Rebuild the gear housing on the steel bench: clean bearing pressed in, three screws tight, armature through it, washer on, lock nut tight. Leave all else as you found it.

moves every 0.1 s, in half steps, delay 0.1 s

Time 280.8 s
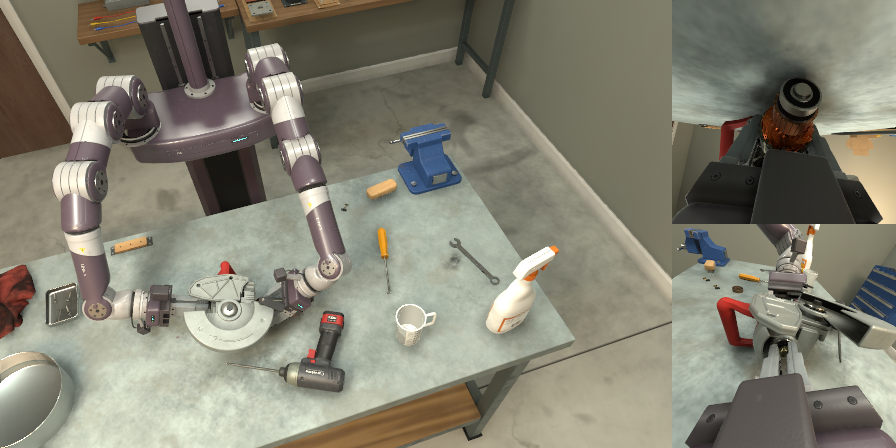C552 R411758397594532511519476405013e356684433 L444771400423562484513490401062e469702468

R499498504599534514500
R499498504601534514500
R499498504599532514500
R500498502598532511500
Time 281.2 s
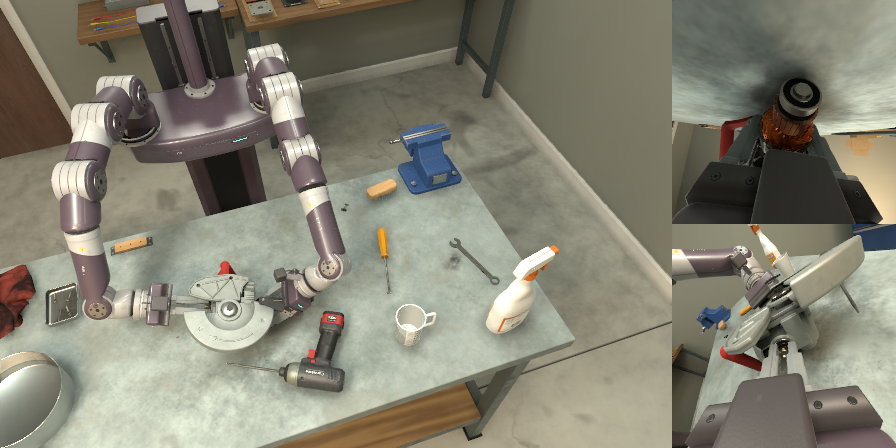C552 R411758397594532511493549413013e356683432 L444771400423562484513490401062e469702468

R500498502599534512500
R500498502599534514500
R500498502599534514500
R500498502601534514500
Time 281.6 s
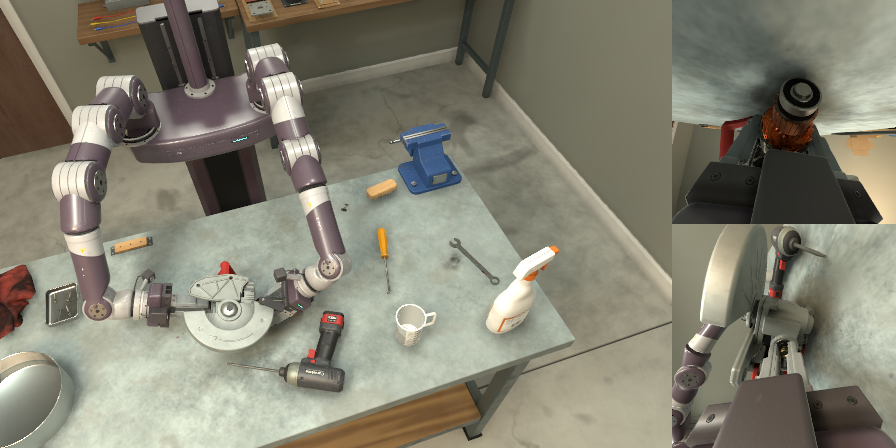C552 R411758397594532511472592474013e356683432 L444771400423562484513490401062e469702468

R500498502599534514500
R500498502597534513500
R500498502593532515500
R500498502557520508500
